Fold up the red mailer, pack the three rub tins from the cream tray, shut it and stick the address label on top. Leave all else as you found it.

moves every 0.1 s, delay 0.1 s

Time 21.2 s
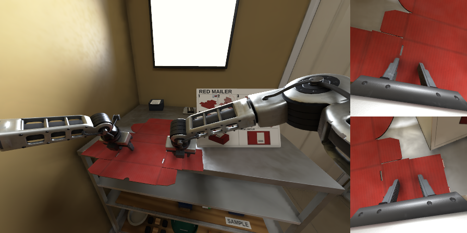C525 R509597353507588547599500486050e565517303 L443596364507588547599500485050e394531284

R511505499499500500500 L510504498
R506505500
hold
hold
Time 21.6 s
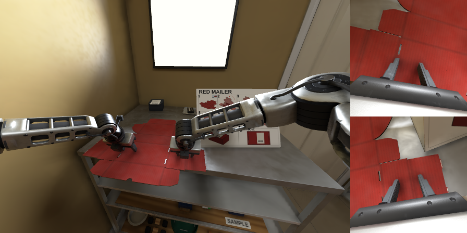C525 R512597353506588547599500486049e569517303 L446596363507588547599500486049e396530285

R503491503 L500491501
R502480506500501500500 L498479505500500499500
R498479518504501502500 L489478518503500497500
R495490528507501503500 L479490530505500496500
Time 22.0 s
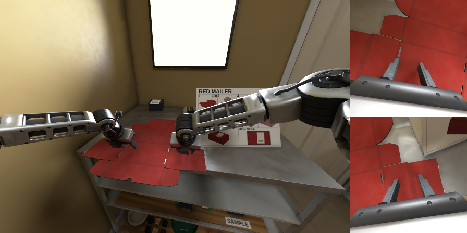C525 R512591356506587549599502485050e569515302 L444590366508587548599499486050e395529285

R494498536508501504500 L475499537505500495500
R494500536508501504500 L475500538506501494500
R495502531507501504500e490509504 L475499537506501494500
R496505524506501503500 L476502535506501495500
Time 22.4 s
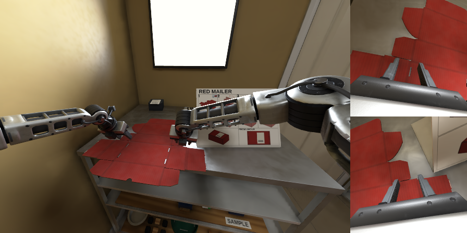C525 R510591371502582558598509484050e566519304 L433590381516583554598492485050e397534286

R498509516504501502500 L483508526505500497500
R499512510 L490513515503500498500
R499513504 L496515506
R499512501501500500500 L498515502
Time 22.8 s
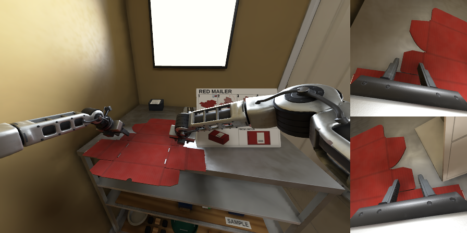C525 R509595375501580560598511483050e563523305 L428594389519579558598489483050e399539288

R500507500 L500510500
hold
hold
R497503501 L503504500
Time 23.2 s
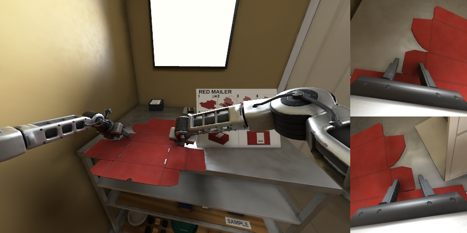C525 R509596376501579561598511483050e563524305 L428596389519579558598489484050e400540289

R494502502 L506503500
R490502503 L510503499
R489503503 L512504498
R491503502 L512504499
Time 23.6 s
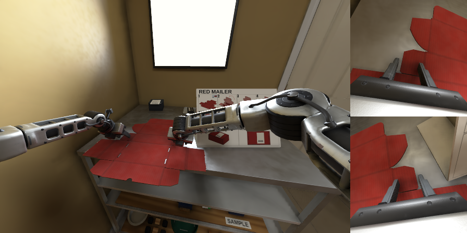C525 R507596376502579561598510483051e561524305 L430596389518579558598490484051e400540289

R492503502 L510503499
R494502501 L508503499
R494501501 L508502499
R495498501500498504500 L508499499499501497500
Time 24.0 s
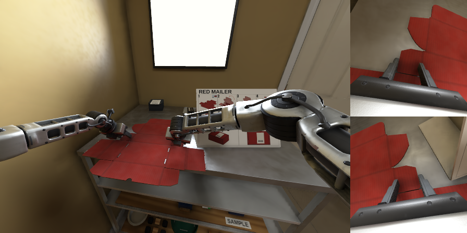C525 R506596377503579561598509482052e559525306 L431596389517579559598490485052e400539289

R495494501500498506500 L508495499498501495500
R494490501501499508500 L508491500498501492500
R493487500502499509500 L508487499499501490500
R492485499502499511500 L509486499499501489500
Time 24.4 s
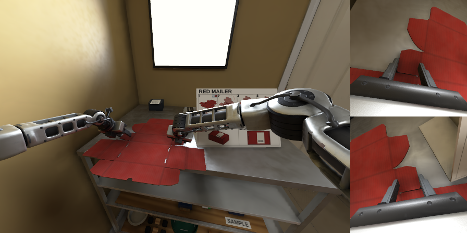C525 R506594377498579561597516482052e562524305 L431594389522579557598484485052e400539289

R491484499502499512500 L511486498498501489500
R489485500502498513500 L512486498498501488500
R488487500502498513500e512496497 L513488498497502488500
R487488500502499513500 L513490498497502488500
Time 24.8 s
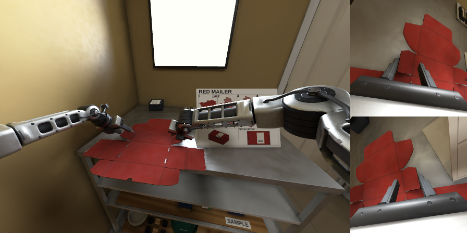C525 R505588377487576564594530483052e568522304 L432587389532576557594470486052e398539288

R488490500501499511500 L513492498498501488500
R496496499 L505498499
R506503497 L495505501
R513512497500499503500 L488513502498501498500
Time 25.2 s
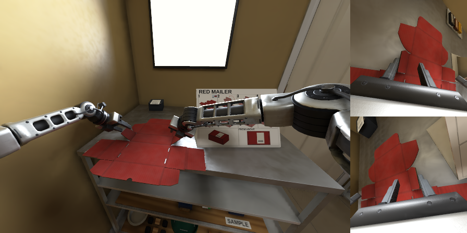C525 R504584377479573565590540485050e572521303 L434584388541573555590460486050e398540287

R515519497501500504500 L487518502499501496500
R511521498501500504500 L491520501499500496500
R503517500500500503500 L497518500500500497500
R494510501500500502500 L505510499
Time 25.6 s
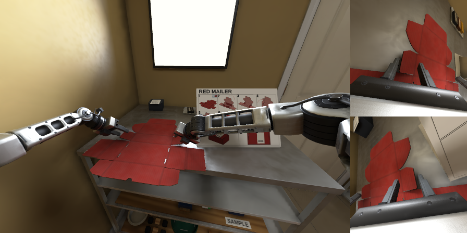C525 R508592376475571565588545485050e578526302 L429592389545571554588455486050e399546288

R488502502 L511502498500500499500
R488494502500500501500 L512495498
R491489502500500502500e493493501 L509489499499500498500
R489484501501500502500 L511485498
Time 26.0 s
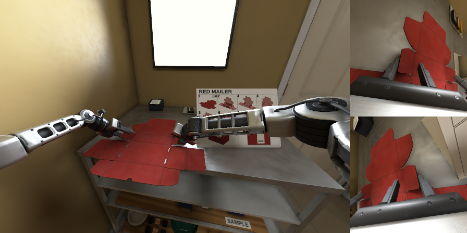C525 R504591377473571565587547485050e575526303 L434591388546571553587454486050e399545288

R487482502501500502500 L513482498500500498500
R483483502500500503500 L517483497500500498500
R479485504500500503500 L521485497500500497500e500491502
R476490504 L525489496e501490503
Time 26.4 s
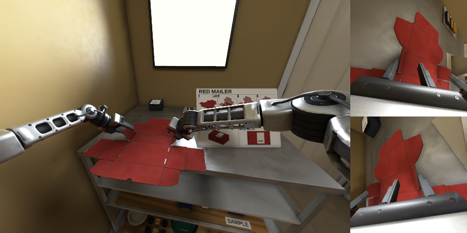C525 R498584378471570566586549485050e572524303 L439585387548570553586451486050e398543288

R474495504 L526495496
R474502504 L526502496
R476508504 L524508496
R480512504 L521512496
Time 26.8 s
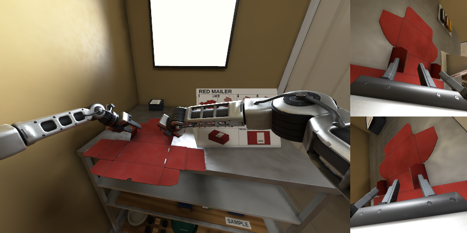C525 R488583379471570566585550485050e563525305 L450583386549569553586450486050e399540288

R484515503 L517515497
R488516502 L512517498
R492516501e488507501 L507516499
R496510500e494502500 L504510499
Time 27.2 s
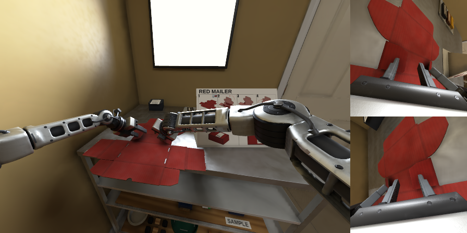C525 R481589381471569566585550485050e556530306 L456589385549569553586450486050e401542290

R499504500e498500500 L501504500
Re501502500
hold
hold
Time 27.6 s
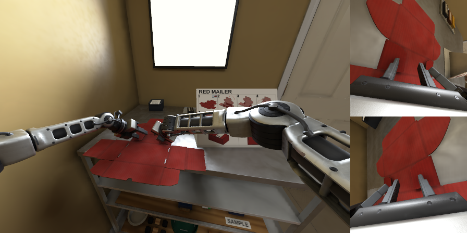C525 R481591381471569566585550486049e554530306 L457591385549569554586450486050e401543290

hold
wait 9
R500485500499500496500 L500486500500500504522
R501469500499500492500 L499470500500500507500
R503458500499500491500 L495459501501500509500
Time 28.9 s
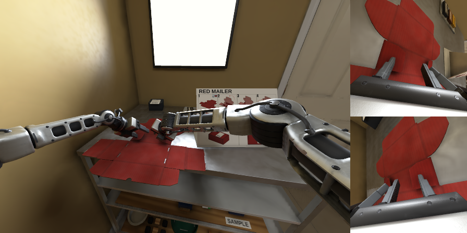C525 R481587380473571565587547485050e554529306 L457587384546571553587454486072e401541290

R510460498498500490500 L494460498500499509500
R528468493496499487500 L498474482493491505500
R547480485493499483500 L501490463484481500500
R554495474487499484500 L503497453480476497500
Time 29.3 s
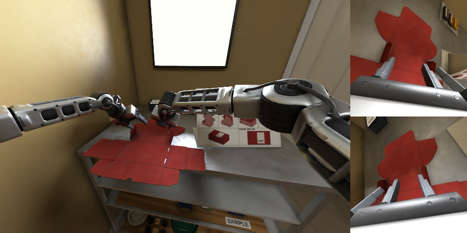C525 R492571377488579561595526484050e558517304 L456574377533580550592461502072e400527288

R551507465482498487500e532486493 L503498452480475497500e494477490
R548515462481498489500 L503499452480475497500
R545520463481498490500 L505498451479475497500
R533527472485499492500 L510500452481474497500
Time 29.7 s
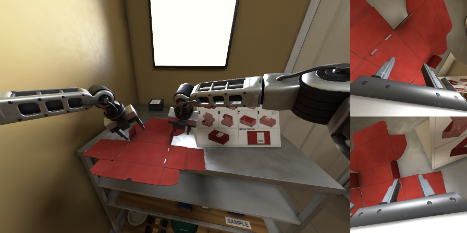C525 R513576362501592538598506483050e571513301 L457573357521591536581464545072e397519284

R520533483491499495500 L517502454484473497500
R509536492 L525505458488471497500
R503534498 L531508461492469497500
R500521500 L535510463494469498500e522483510
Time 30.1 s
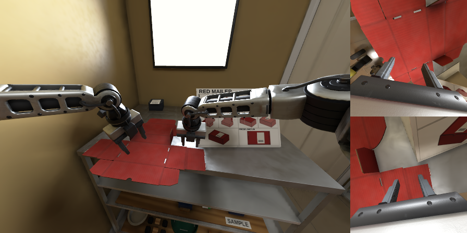C525 R518588358505595531599500484050e573517302 L465574341513596526558471576072e399515284

L535511464495469498500e527484513
R500501500 L530517470497474499500
R500501500499500500500 L523526478498480499500
L512532488498489499500
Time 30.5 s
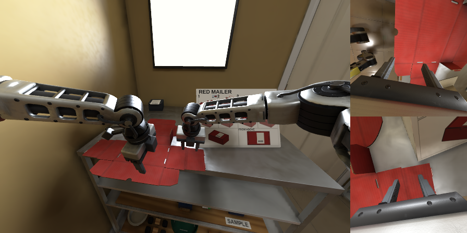C525 R518592358505595531599500484050e573520302 L478581327504597525522475594072e409510289

L504531496
L501519499
L500507500
hold
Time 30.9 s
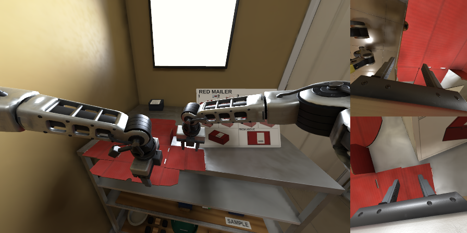C525 R518592358505595530599500484050e573520302 L481591325503597524516476596072e413514292

hold
R499503501500500500540 L499506502507500499500
R499507502500500500540 L500512502512500498500e491512500
R500508501500500500540 L503513499512501497500e485546504
R500507501500500500525 L501509501510500498500e479566502
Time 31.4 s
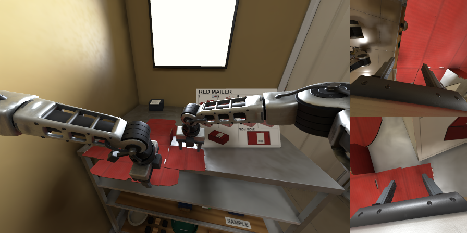C525 R518594358505595530599500484085e572521303 L480593325505595532516467593072e412516293

R500507500e501503500 L497508503509499499500e484557498
R500509500e498502501 L498507504507499499500e492536498
R501511500 L501504503505500499500e497519498
R500512500 L501501504503500499500e500511499
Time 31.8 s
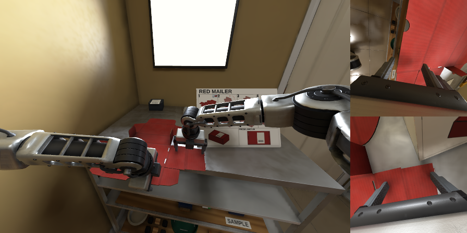C525 R518597358505595530599500484110e572522303 L480597326507589544515455588072e405538293

R501513500 L501500508502500500500e500507500
R501515500 L501497510502500500500e501508500
L502490508e500505500
L501484507500500500500
